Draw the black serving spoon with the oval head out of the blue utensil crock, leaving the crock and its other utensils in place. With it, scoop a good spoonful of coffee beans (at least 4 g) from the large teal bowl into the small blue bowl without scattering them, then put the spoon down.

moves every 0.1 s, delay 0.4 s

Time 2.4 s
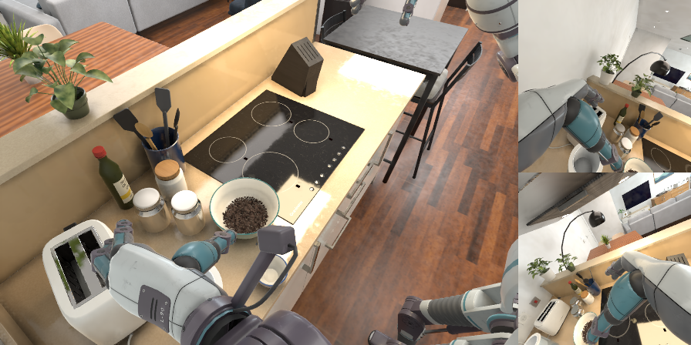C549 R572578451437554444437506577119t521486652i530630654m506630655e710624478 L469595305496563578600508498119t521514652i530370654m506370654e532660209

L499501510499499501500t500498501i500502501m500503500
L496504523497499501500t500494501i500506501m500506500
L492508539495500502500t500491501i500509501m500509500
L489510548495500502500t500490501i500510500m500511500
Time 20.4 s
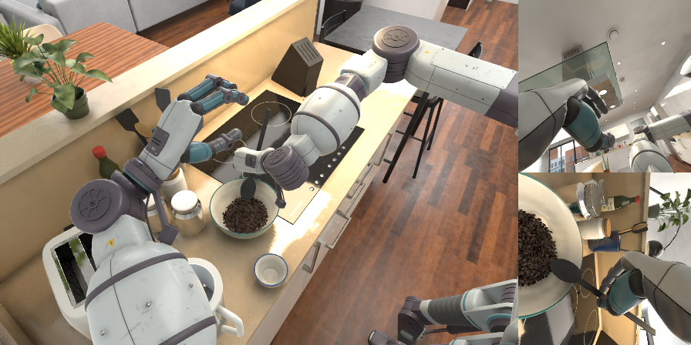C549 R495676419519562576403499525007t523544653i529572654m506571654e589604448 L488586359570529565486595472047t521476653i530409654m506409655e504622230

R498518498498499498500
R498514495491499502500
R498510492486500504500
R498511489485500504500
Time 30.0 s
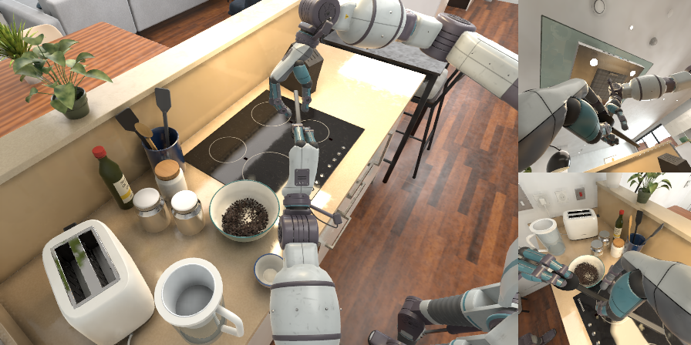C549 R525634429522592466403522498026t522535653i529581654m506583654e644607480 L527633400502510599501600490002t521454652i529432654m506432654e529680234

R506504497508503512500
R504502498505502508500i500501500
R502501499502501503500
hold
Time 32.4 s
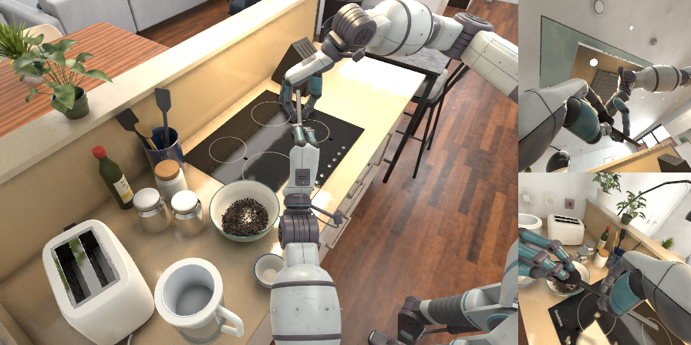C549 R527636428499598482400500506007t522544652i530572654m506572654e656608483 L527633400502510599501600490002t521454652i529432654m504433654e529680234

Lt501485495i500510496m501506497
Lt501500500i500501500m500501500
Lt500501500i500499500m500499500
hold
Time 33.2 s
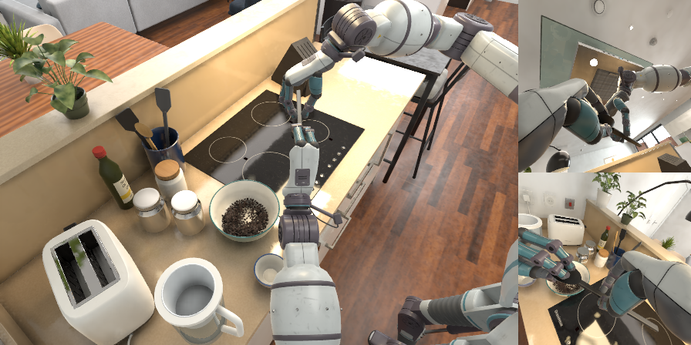C549 R527636428499598482400500506007t521544652i528572654m505571654e656608483 L527633400502510599501600490006t521457653i529430654m504431655e529680234

Lt500512501i500487501m501487500
Lt500512501i500488501m501487500
Lt500511500i501489500m501488500
Lm501491500
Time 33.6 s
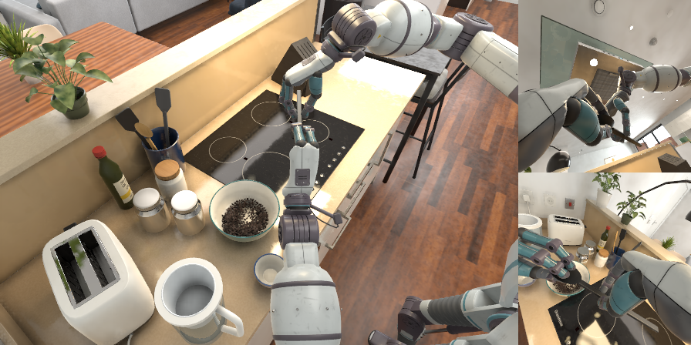C549 R527636428499598482400500506007t521544652i528572654m505571654e656608483 L527633400502510600501600490019t521463653i529423654m504424654e529680234

hold
Li500498500
hold
hold
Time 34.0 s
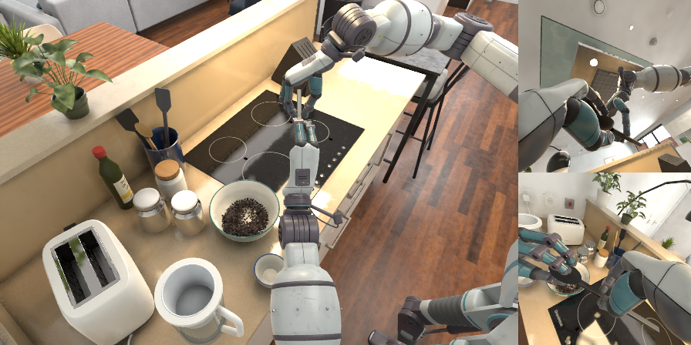C549 R527636428499598482400500506007t521544652i528572654m505571654e656608483 L527633400502510600501600490043t521474653i530411654m506411654e529680234

hold
hold
hold
hold
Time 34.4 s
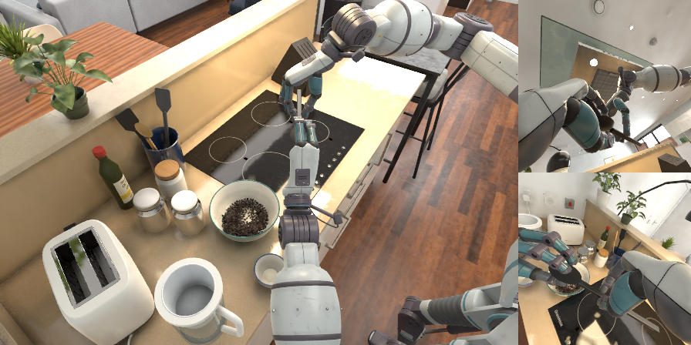C549 R527636428499598482400500506007t521544652i528572654m505571654e656608483 L527633400502510600501600490046t521475653i530409654m506409654e529680234

L500499497
L500499492
L499498485e501490483
L499497478e502485476
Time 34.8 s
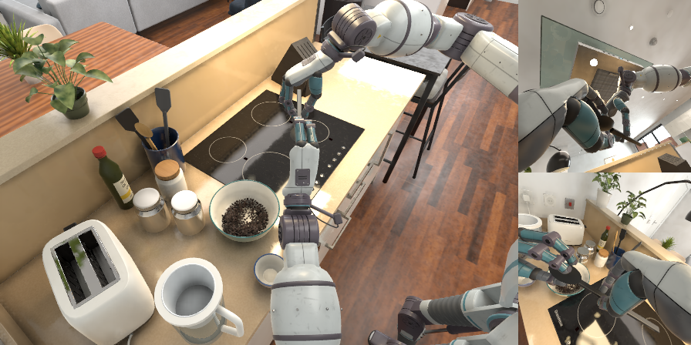C549 R527636428499598482400500506007t521544652i528572654m505571654e656608483 L527633400502510599501600490046t521475653i530409654m506409654e529680234

R497501499502500500500 L496492471e499475469
R493504497506501499500 L491486467500501500500
R486508494511502499500 L481478469500504500500
R480512491516503499500 L470469477501507500500
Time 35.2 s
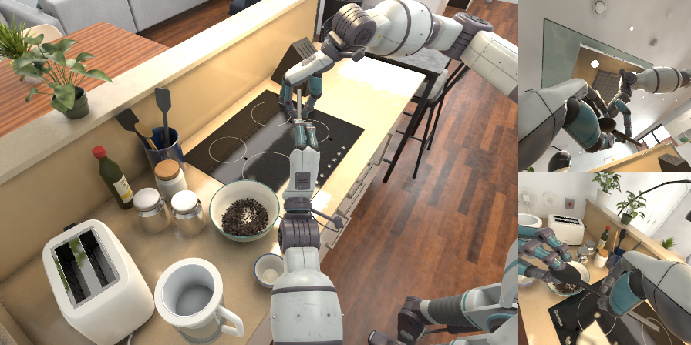C549 R527636428499598482400500506007t521544652i528572654m505571654e656608483 L527632394502510599501600490046t521476653i530409654m506409654e530677228

R476515490518503498500 L462463483501508500500
R475516491519503498500 L460461487500509500500
R475516491520503498500 L461460487500509500500
R476516490520504498500 L461460487500509500500
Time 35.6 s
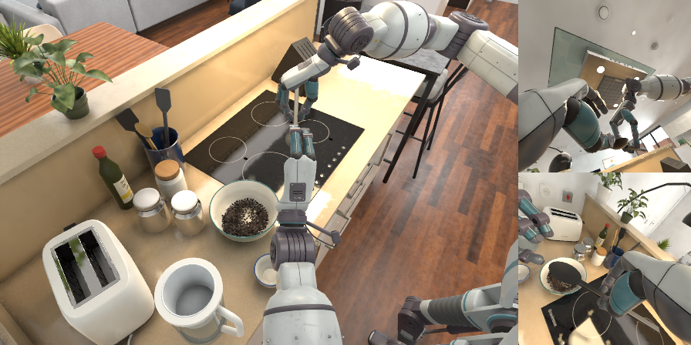C549 R521640426501600499400501509007t521544652i528572654m505571654e648606481 L518622382509509599500600491046t521476653i530409654m506409654e524658216

R477516489520504499500 L462460487500509500500
R476516489520503499500e456487477 L461460487500508500500
R475517490520503498500e455488474 L461460487500508499500
R475517491520503498500 L461460487500508499500
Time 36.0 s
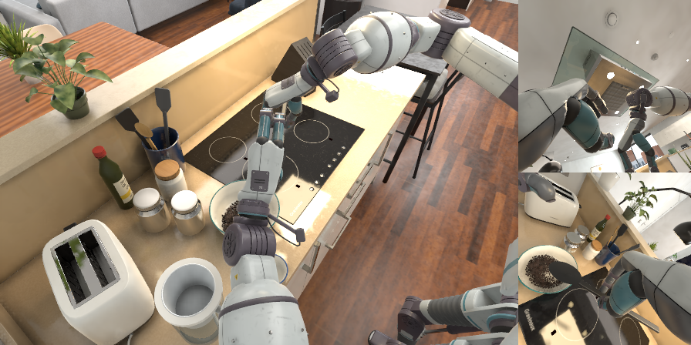C549 R511646424506597525401502515007t521544652i528572654m505571654e630602475 L502606377522509597499600491046t521476653i530409654m506409654e516639215

R476517490520503498500 L462461488500509500500
R476518490520503499500 L463461488500509500500
R476521491520503498500t502529488 L466465489500507500500
R476526491520503498500 L473473491500505500500
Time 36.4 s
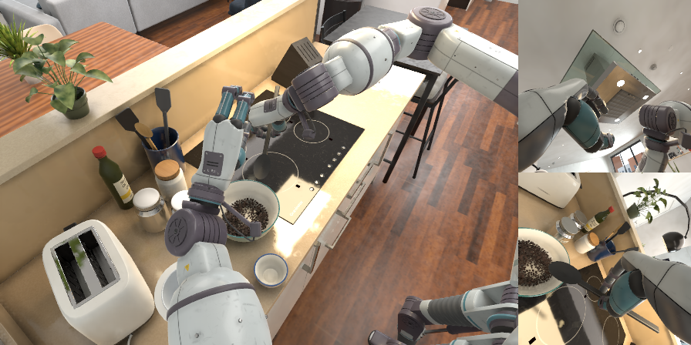C549 R502652422511588547402502519007t521544652i528572654m505571654e611598466 L488591373532509594498600491046t521476653i530409654m506409654e511629219

R480530492517502499500 L484482494500503500500
R486534494512501499500 L493492497
R493531498507501500500 L499498500
R498524500
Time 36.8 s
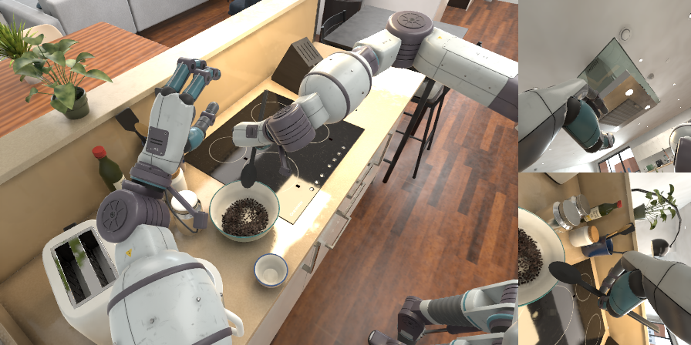C549 R492660420516571568403499524007t521544652i528572654m505571654e593597452 L475578368542510590497599491046t521476653i530409654m506408654e505624228

R500515501e499511499
Re501508501
hold
hold
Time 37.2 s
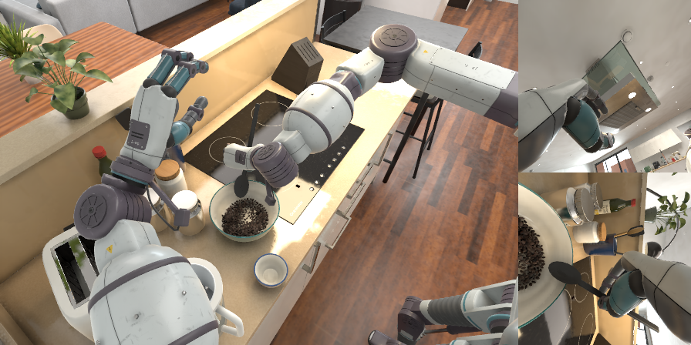C549 R488671419518562576403497526007t521544652i528572654m505571654e586603444 L473576368544510589497599490046t521476653i530409654m506408654e505623229

hold
R500505499501499499500
R500509499502499499500
R500514498503499498500
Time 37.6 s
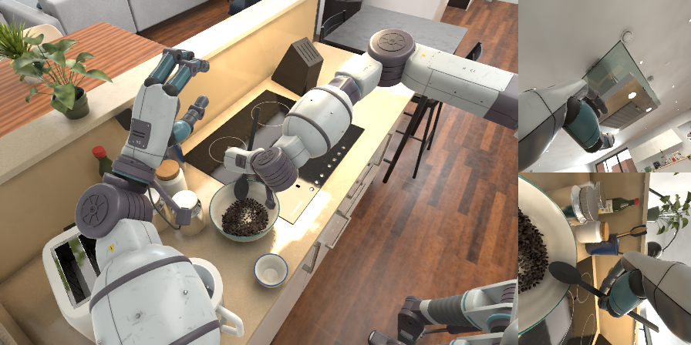C549 R488673419518562576403497525007t521544652i528572654m505571654e586605445 L473575368543510590497599491046t521476653i530409654m506408654e505623229

R499517498504498498500
R499519497505498498500
R500520497503498498500
R499516497496499500500
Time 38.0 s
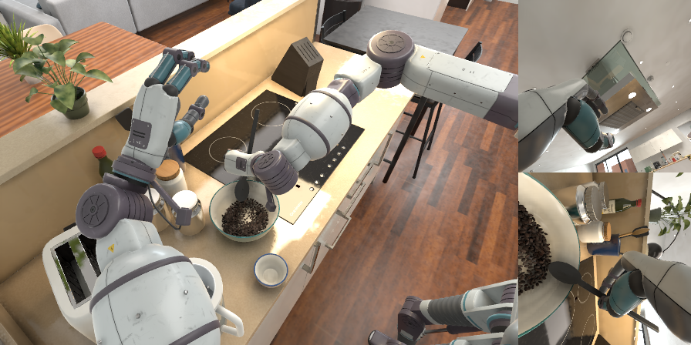C549 R488677418518559578403498524007t521544652i528572654m505571654e585606443 L473576368543510590497599491046t521476653i530409654m506408654e505623229

R499514497489500503500
R502512494484500505500
R505513491483500504500
R505512488483500504500e516517516
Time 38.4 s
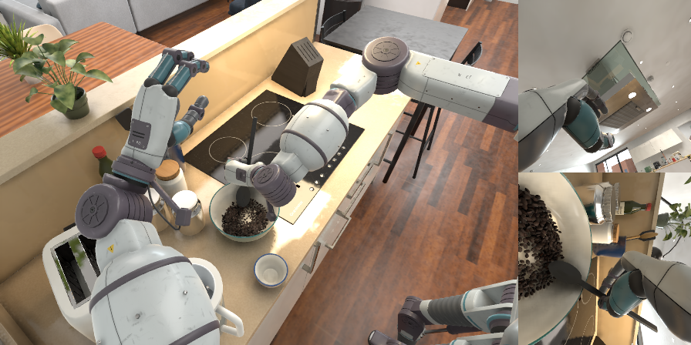C549 R488685417517560578402500522007t520544652i528571654m505572655e583609442 L473576368543510590497599491046t521476653i530409654m506408654e505623229

R503512486484500505500
R503513484484500505500
R503511484485499504500
R504506486485499504500
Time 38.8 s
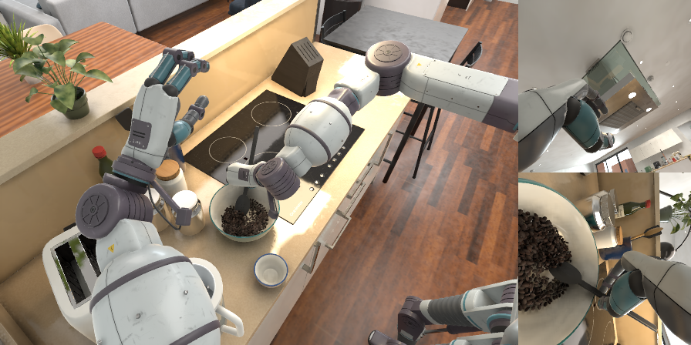C549 R489690413513575564403498522007t520544652i528572654m505571654e589615447 L473575368543510590497599491046t521476653i530409654m506408654e505623229

R503501489484500504500
R502499490483500504500
R499497491483500505500
R499494494484500505500
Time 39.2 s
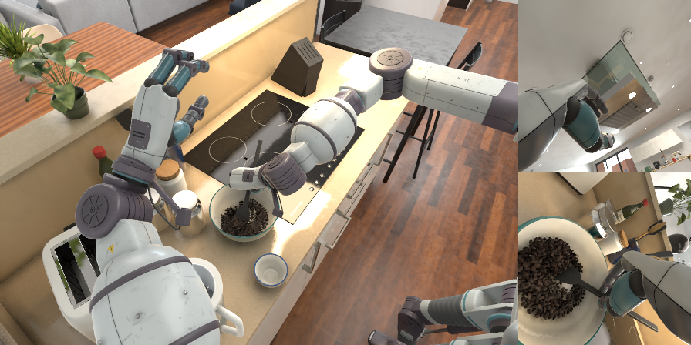C549 R490695406507588547403496522007t521544652i528572654m505571654e595621452 L473576368543510590497599491046t521476653i530409654m506408654e505623229

R499490498485500504500
R501489504484500504500
R503491508484500504500
R504491512484500504500
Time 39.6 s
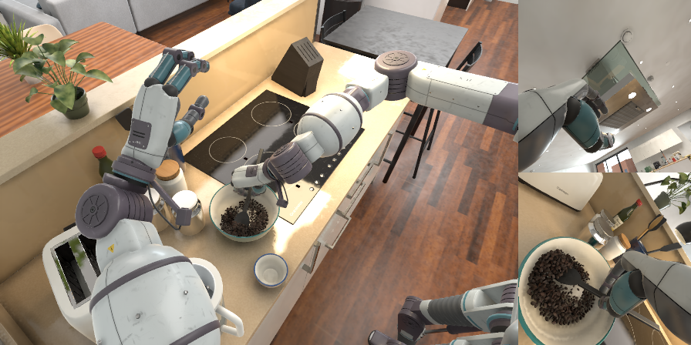C549 R489693401500597523403495524007t521544652i528572654m505571654e601625457 L473576368543510590497599491046t521476653i530409654m506408654e505623229

R503490513485500504500
R503491512488500503500
R503492510492500502500
R501491506
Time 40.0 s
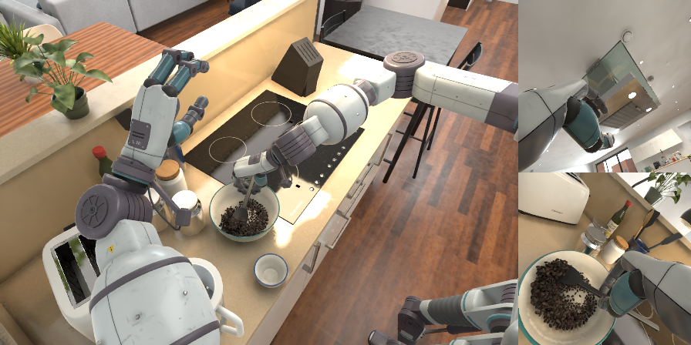C549 R490690403495600504403494525007t520544652i528571654m505571654e611628464 L473575368543510590497599491046t521476653i530409654m506408654e505623229

R501491504500500500500
hold
R500497501
hold
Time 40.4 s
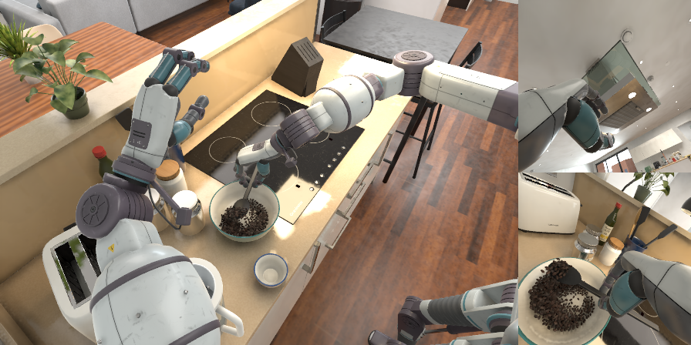C549 R491686406492599492403494525007t520544652i528572654m505571654e619629468 L473575368543510590497599491046t521476653i530409654m506408654e505623229

hold
hold
hold
hold
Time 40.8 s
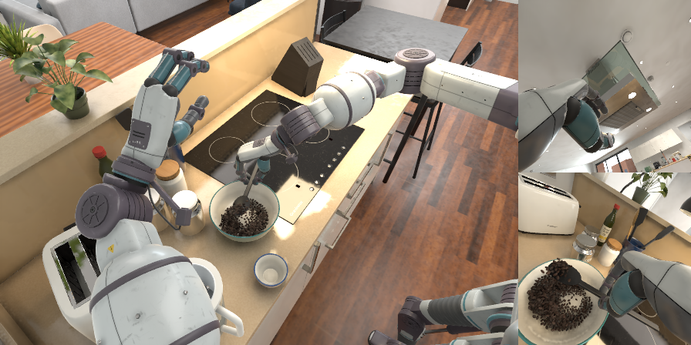C549 R491685407492599493403494525007t520544652i528572654m505571654e619628468 L473576368543510590497599491046t521476653i530409654m506408654e505623229

R504498496500502500500
R509496491500503500500
R515493484500505500500
R520492480500507500500
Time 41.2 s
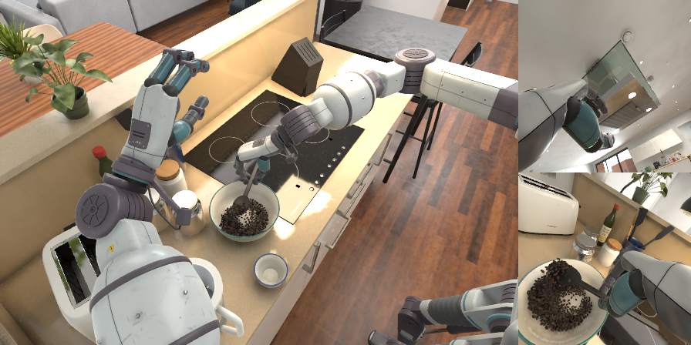C549 R491685407492599493403494525007t520544652i528572654m505571654e619628468 L473575368543510590497599491046t521476653i530409654m506408654e505623229

R525493473501510500500
R530496468501511499500
R532501464501512499500
R532505464501513499500
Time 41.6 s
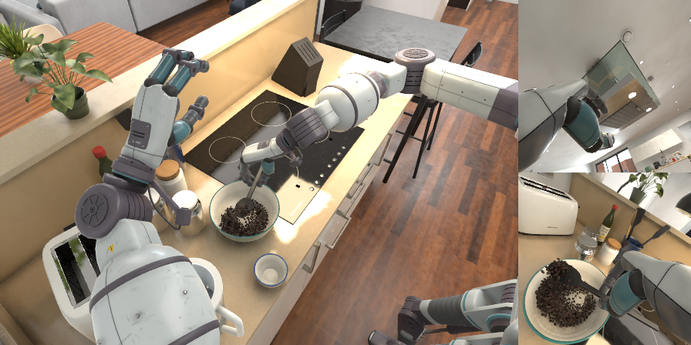C549 R498682400491599493406494534007t520544652i528571654m505571654e619628468 L473575368543510590497599491046t521476653i530409654m506408654e505623229

R531509464501512499500
R530512465501512498500
R529516466501511498500e479520479
R527519468501511498500e477512479
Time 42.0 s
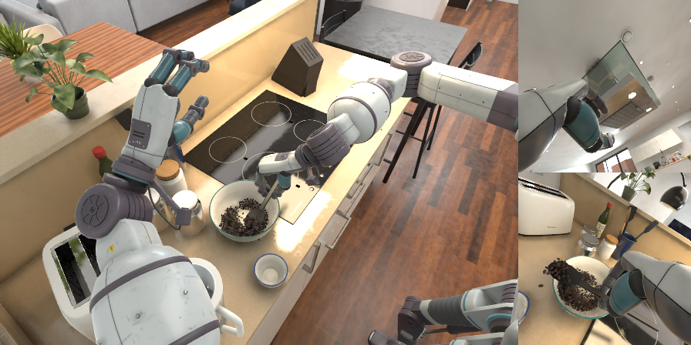C549 R510682385490599496413493550007t520544652i528572654m505571654e614631465 L473576368543510590497599491046t521476653i530409654m506408654e505623229

R523525472501509499500e475497482
R518527476501507499500e474484484
R513525484501505499500e479482487
R508517491500503499500e485482491
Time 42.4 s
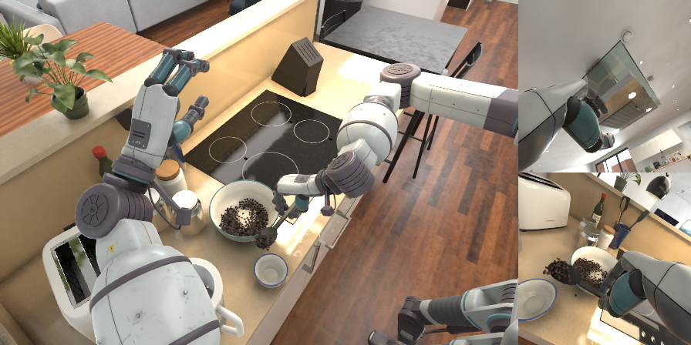C549 R520688373491600498421494561007t520544652i528571654m505571654e606637458 L473576368543510590497599490046t521476653i530409654m506408654e505623229

R504512496500502499500i501478491e490485495
R503509498e493489496
R501504499e496493498
Ri499480491
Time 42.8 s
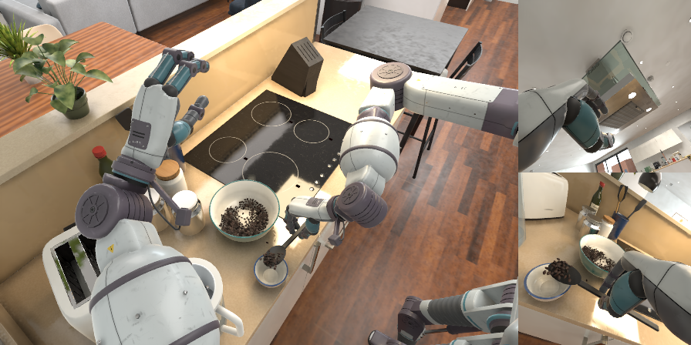C549 R526698366491600500426493567007t520544652i528571654m505571654e598631453 L473575368543510590497600491046t521476653i530409654m506408654e505623229

hold
hold
hold
hold
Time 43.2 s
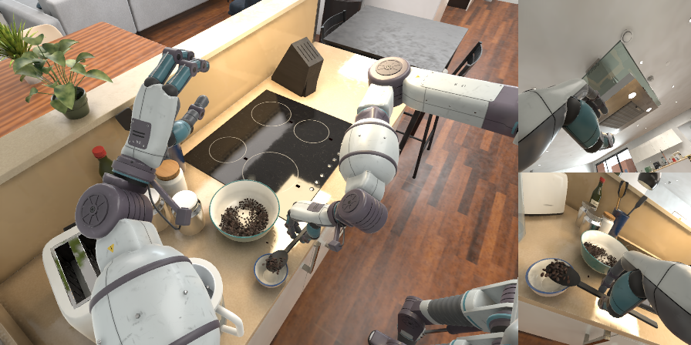C549 R526700365491600500427494568007t521543652i530571654m505571654e596628452 L473576368543510590497599491046t521476653i530409654m506408654e505623229

hold
hold
R500498500502501498500e493492495
R500496500504502496500e486482490
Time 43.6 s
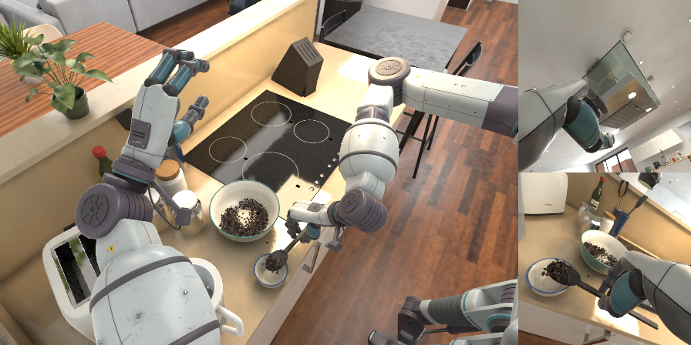C549 R526700365491600500427494568007t520543652i529571654m505571654e596628452 L473575368543510590497599491046t521476653i530409654m506408654e505623229

R499492499507503493500e478472482
R499491498510503491500e475474477
R497489497511503490500e475479474
R498490497511503490500e475476472
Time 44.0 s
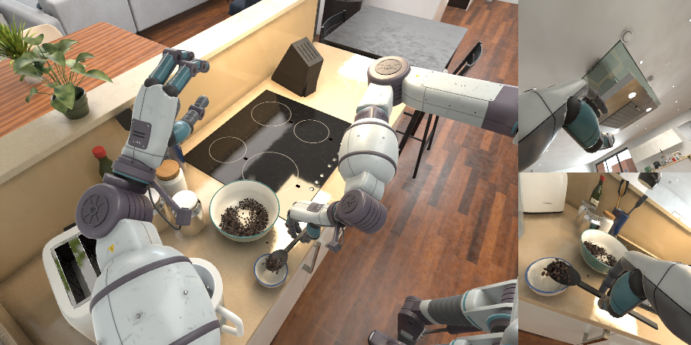C549 R527699366494600502427494568007t520543652i529571654m505571654e593624450 L473575368543510590497599491046t521476653i530409654m506408654e505623229

R497489497512503490500e474466469
R496489497512502489500e475462466
R495489495511501489500e478471468
R495489494511500490500e482484471
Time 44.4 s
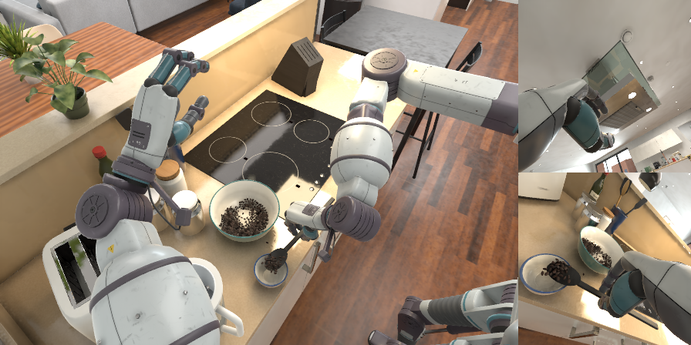C549 R526695365509598518430494571007t520543652i529571654m505571654e583614441 L473576368543510590497599491046t521476653i530409654m506408654e505623229

R495490494511500490500e484500474
R493489494511500490500e486503474
R494491493511500489500e484493469
R492490492512500490500e483476462
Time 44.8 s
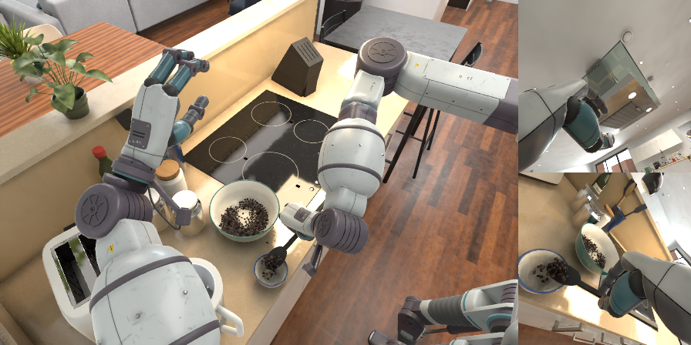C549 R525690364524591532430493571007t520543652i529571654m505571654e574603428 L473576368543510590497599491046t521476653i530409654m506408654e505623229

R491490491512500490500e484469457
R491491490511500490500e486471456
R493493492509500492500e490478463
R495496494506500494500t504529489e493486473
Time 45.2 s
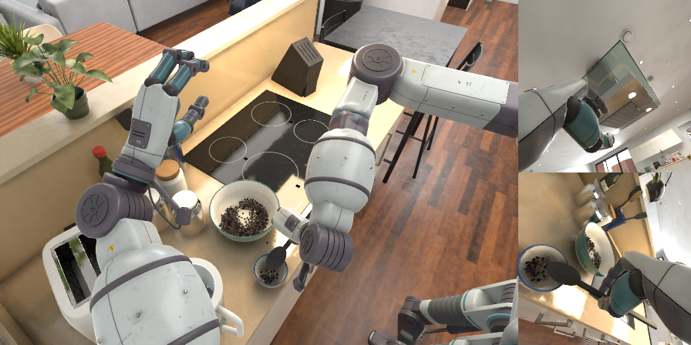C549 R523686362536582544429493570007t520543652i529571654m505571654e567600416 L473576368543510590497599490046t521476653i530409654m506408654e505623229

R497497498
hold
hold
hold
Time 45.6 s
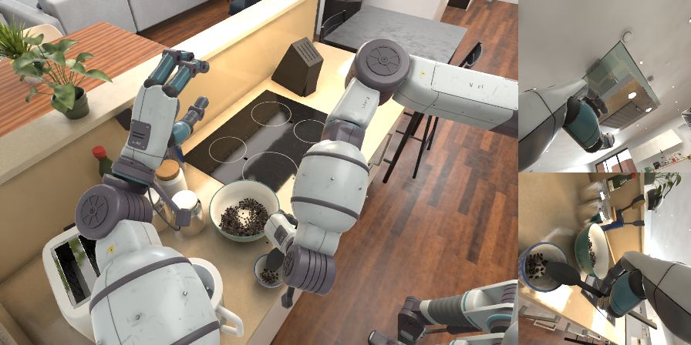C549 R521683359546570554429493570007t521543652i529571654m505571654e562590401 L473576368543510590497600491046t521476653i530409654m506408654e505623229

R501492501
R503485504500499501500
R508484511496498504500e510488525
R513490518491498507500e517499546
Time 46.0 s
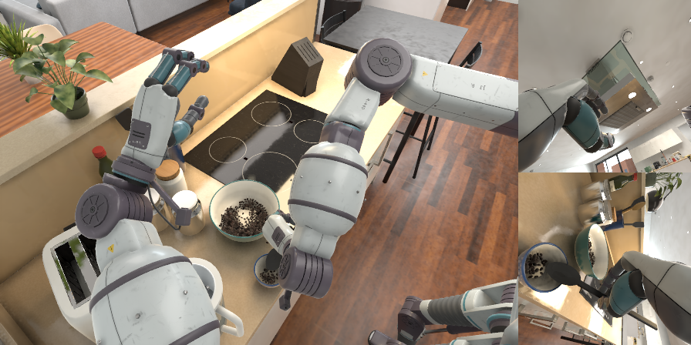C549 R520683359546570554428493570008t521543653i529571654m505571654e562590400 L473575368543510590497599491046t521476653i530409654m506408654e505623229

R516501525487498510500e522517562
R515512527486498511500e525514560
R515520526485497511500e526496549
R514519525485497512500e529485544
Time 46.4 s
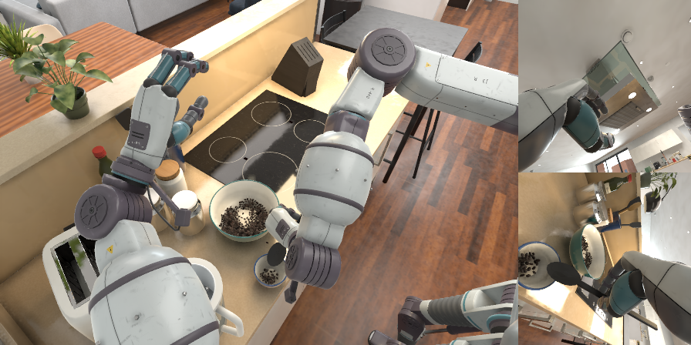C549 R523678363541576551427493568008t521543653i529571654m505571654e566587410 L473576367543510590497600491046t521476653i530409654m506408654e505623229

R515520523485497512500
R517521524485497511500e538520556
R515520526485497512500e543526557
R515523527485498512500
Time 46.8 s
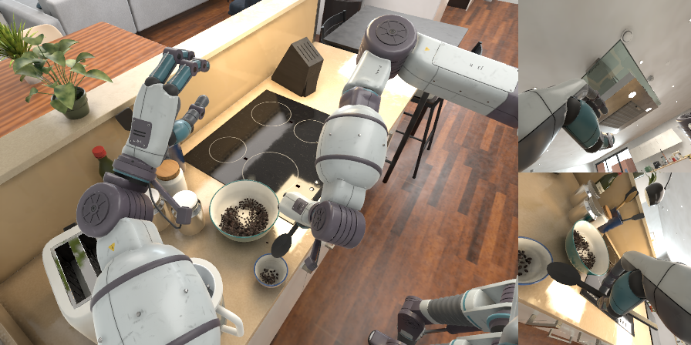C549 R529686374522592534425494566008t521543653i529571654m505571654e577587431 L473575368543510590497599491046t521476653i530409654m506408654e505623229

R514526523486498511500
R511528518488498509500
R507529511493498505500
R503528505497499502500
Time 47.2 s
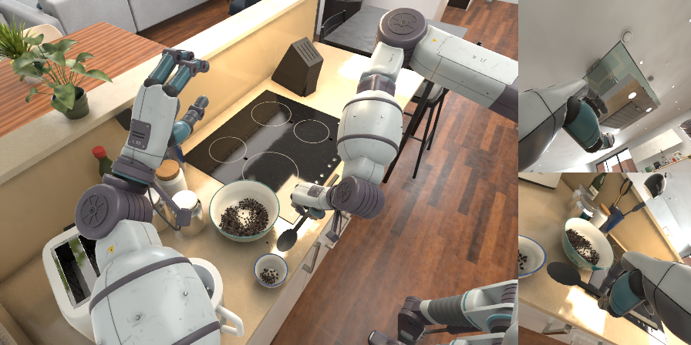C549 R534694382507598517424494564008t521543653i529571654m505571654e594595452 L473576368543510590497599490046t521476653i530409654m506408654e505623229

R500522501499500501500
R499517501
hold
R500502500
